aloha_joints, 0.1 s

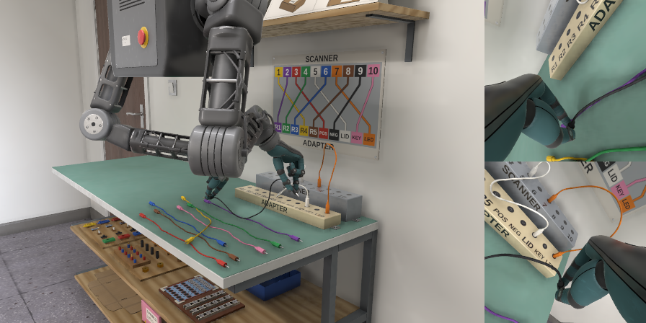R joints -26 19 -36 130 -39 -80 35, 302 -165 138, 0 -34 -94, 100 -2 0, 0, tips 15 37 125, 16 60 127, 7 44 66, -10 42 59. L joints -26 13 -44 110 -55 -88 55, 233 161 48, -14 48 -86, -96 -27 1, 0, tips 15 -36 125, 16 -58 126, 6 -44 68, -10 -40 60. Torso joints 526. Base. Camera -510 -971 444, 60 77 -20, 79 -61 0
[-0.453, 0.226, -0.760, 1.915, -0.958, -1.541, 0.953, 0.00, 0.015, -0.036, 0.125, 0.016, -0.058, 0.126, 0.006, -0.044, 0.068, -0.010, -0.040, 0.060, -0.448, 0.328, -0.622, 2.263, -0.673, -1.400, 0.603, 0.00, 0.015, 0.037, 0.125, 0.016, 0.060, 0.127, 0.007, 0.044, 0.066, -0.010, 0.042, 0.059, 0.526, 0.000, 0.000, 0.000]

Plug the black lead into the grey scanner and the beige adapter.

[-0.437, 0.220, -0.747, 2.034, -0.854, -1.488, 0.948, 0.00, 0.015, -0.044, 0.122, 0.017, -0.049, 0.124, 0.006, -0.044, 0.066, -0.010, -0.041, 0.059, -0.407, 0.304, -0.543, 2.251, -0.540, -1.339, 0.625, 0.00, 0.016, 0.045, 0.122, 0.017, 0.051, 0.124, 0.007, 0.044, 0.066, -0.010, 0.041, 0.059, 0.527, 0.000, 0.000, 0.000]
